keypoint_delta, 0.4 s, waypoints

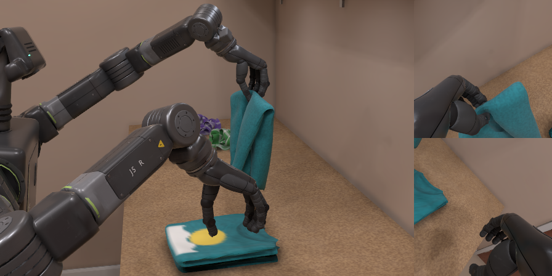R 27 393 837, 0 100 1, 93 0 37, 52, tips 15 13 124, 21 80 125, 4 80 125, -13 81 122, -27 83 110. L 107 256 1288, 5 100 1, -97 5 -25, 4, tips 13 -39 123, 21 -57 126, 4 -58 126, -13 -53 123, -28 -54 109. Base. Camera 576, -1 27 96, 100 4 0

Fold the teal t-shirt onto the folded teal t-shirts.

R500500502504500502496500498t500500500i500500500m500500500r500500500l500500500 L501499502503501500494501498t504482493i499512495m500507497r500501499l500499500 B482411500
